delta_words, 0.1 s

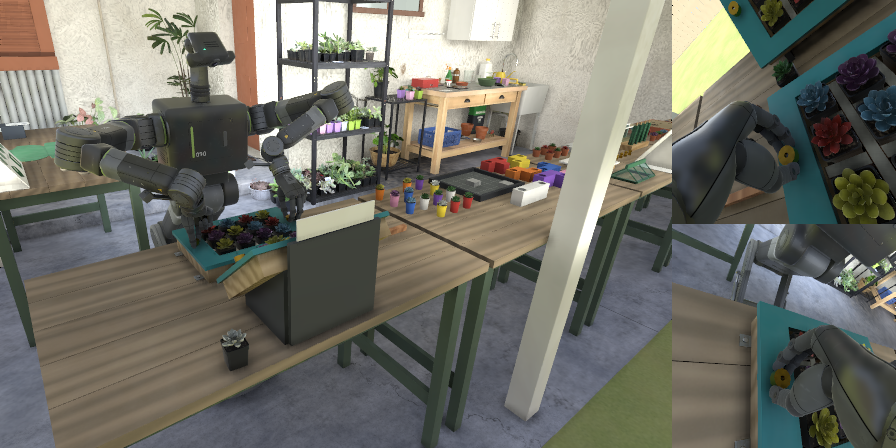R -381 554 1081, 0 100 0, -17 0 99, 18, tips 15 30 124, 24 62 125, 7 64 125, -10 40 59, -21 39 54. L -132 552 1269, 0 100 1, -69 0 72, 18, tips 16 -29 124, 24 -62 125, 6 -61 125, -10 -40 60, -21 -40 55. Base. Camera 627, 1 41 91, 100 -3 0

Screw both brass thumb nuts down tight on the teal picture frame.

R away 1 cw 28 close 15t502515496i499494498m499494498r500501498l500500499 L right 0 cw 29 close 15t501483495i499508497m500506497r500500499l501499499 B500500500
